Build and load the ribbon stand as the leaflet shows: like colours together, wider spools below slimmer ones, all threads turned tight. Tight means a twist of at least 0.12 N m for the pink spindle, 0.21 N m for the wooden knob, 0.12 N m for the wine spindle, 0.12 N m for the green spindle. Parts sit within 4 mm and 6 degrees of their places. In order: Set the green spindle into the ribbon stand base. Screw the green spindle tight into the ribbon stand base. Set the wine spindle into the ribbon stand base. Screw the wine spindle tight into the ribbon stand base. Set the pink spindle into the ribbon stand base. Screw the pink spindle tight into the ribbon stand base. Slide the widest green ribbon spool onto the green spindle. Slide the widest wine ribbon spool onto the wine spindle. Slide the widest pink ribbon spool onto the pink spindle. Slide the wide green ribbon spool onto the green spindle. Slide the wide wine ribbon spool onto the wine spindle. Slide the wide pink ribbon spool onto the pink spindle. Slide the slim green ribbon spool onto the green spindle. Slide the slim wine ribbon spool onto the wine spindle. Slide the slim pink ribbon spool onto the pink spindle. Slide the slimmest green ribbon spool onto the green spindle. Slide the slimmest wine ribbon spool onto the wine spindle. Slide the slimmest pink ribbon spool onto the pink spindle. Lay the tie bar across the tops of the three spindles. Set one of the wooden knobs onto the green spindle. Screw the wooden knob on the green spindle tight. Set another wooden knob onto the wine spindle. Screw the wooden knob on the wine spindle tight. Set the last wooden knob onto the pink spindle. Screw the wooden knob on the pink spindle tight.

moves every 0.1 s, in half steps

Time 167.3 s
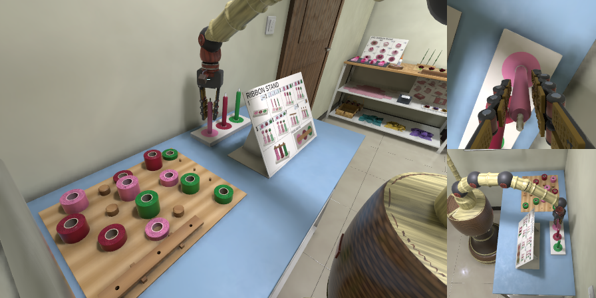C534 R490593456500600500401500513030e550478381

R503496496498374501500
R503496496498374501500
R501496497500372500500
R501496497500372500500
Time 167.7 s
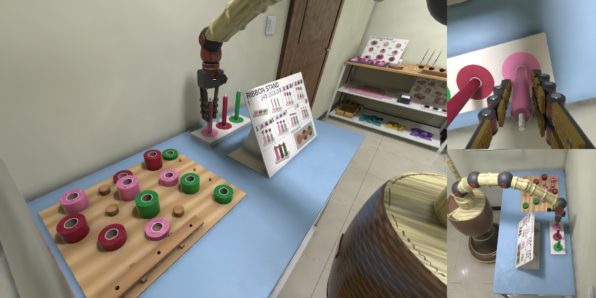C534 R490593456500600500428500431030e550478381

R501496497500374500500
R501496497501374502500
R501496497501374502500
R501494497500374500500
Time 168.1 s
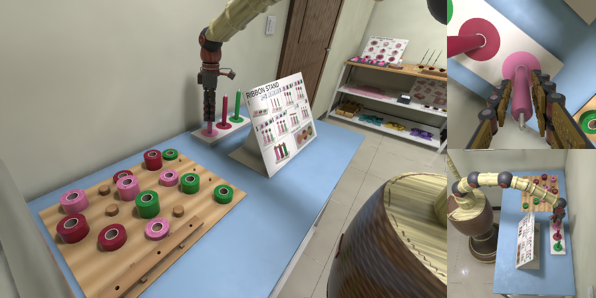C534 R490593456500600500509500400030e550478381

R501496497500374500500
R501496497500374500500
R503496496500374500500
R501496497500374500500
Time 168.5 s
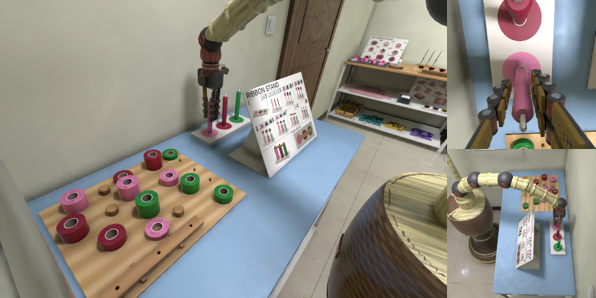C534 R490593456500600500583500445030e550479381

R500496496501374502483
R500496496501374502500
R501494497500382500500
R501496497500422500500
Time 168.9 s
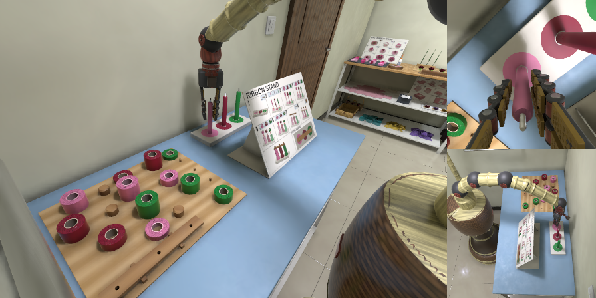C534 R490593456500600500596500528026e550478381

hold
hold
R501496497500500500500
hold
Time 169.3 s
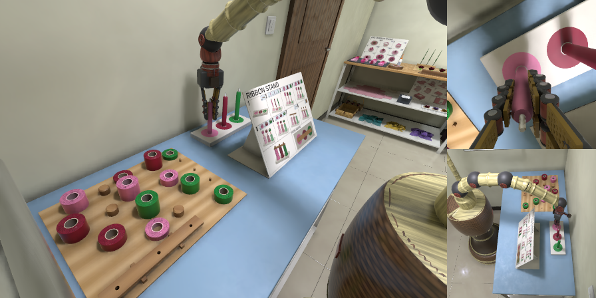C534 R490593456500600500591500542019e550478381

R501496497500500500490
hold
Re497524499
hold
hold
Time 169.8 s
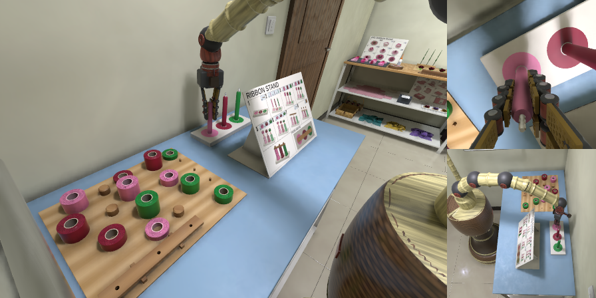C534 R490593456500600500591500542019e550479381

R501496497500550500500
R501496497500600500500
R501496497500624500500
R500496496500626500500
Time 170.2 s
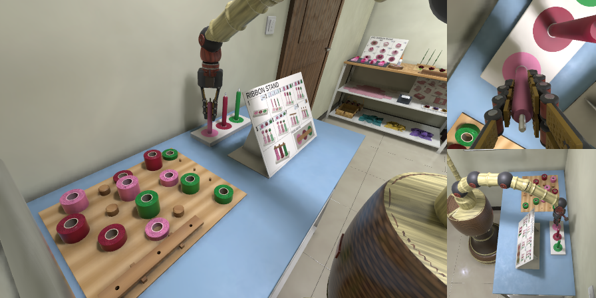C534 R490593456500600500599500488019e550479381

R500496496500626500500
R500496496500626500500
R500496496500626500500
R500496496500628500500
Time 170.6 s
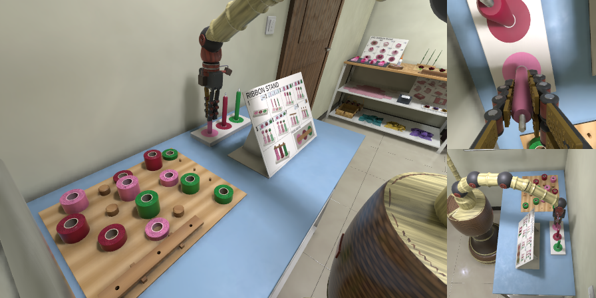C534 R490593456500600500553500415019e550479381

R500496496500628500500
R500496496500626500500
R498496496500626500500
R498496496500626500500
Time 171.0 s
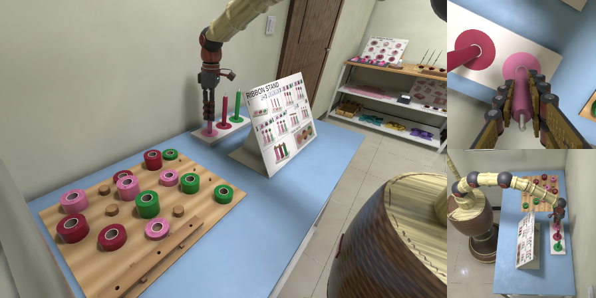C534 R490593456500600500467500406019e550479381

R498496496500626500500
R498496496500628500500
R499496498500628500500
R500496496500628500500
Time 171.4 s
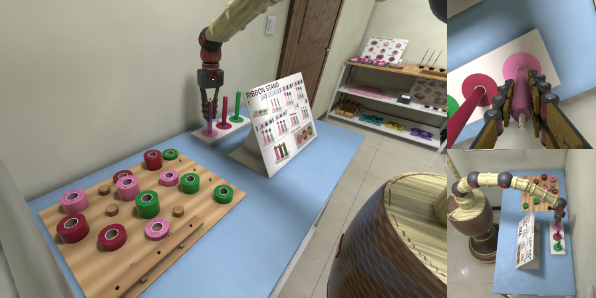C534 R490593456500600500406500466020e550479381

R500496496500628500500
R500496496500628500500
R499496498503630501500
R498494496502628499500
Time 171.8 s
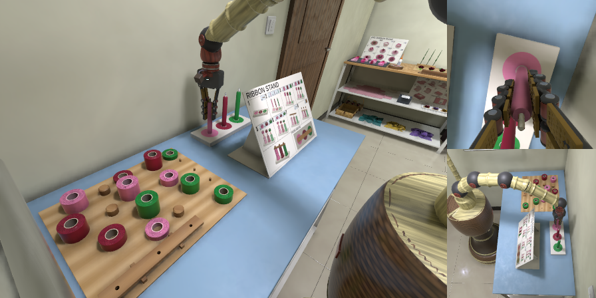C534 R490593456500600500415500552020e550479381

R499494498500628500500
R499494498501628502500
R499494498501628502500
R499496498502628499500
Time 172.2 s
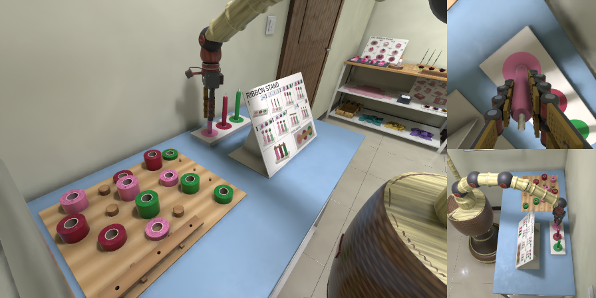C534 R490593456500600500487500599019e550479381

R499496498500628500500
R501496497502622499500
R501496497501580502500
hold
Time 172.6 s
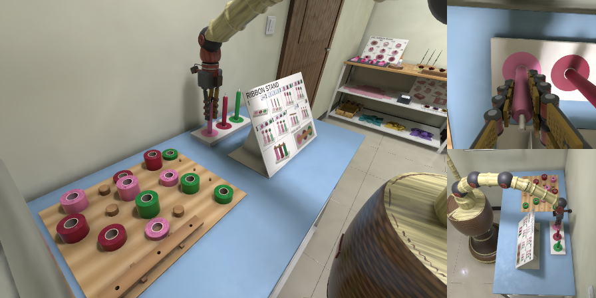C534 R490593456500600500560500580019e550479381

R501496497500508500500
hold
R501494497500502500500
R501496497500502500517
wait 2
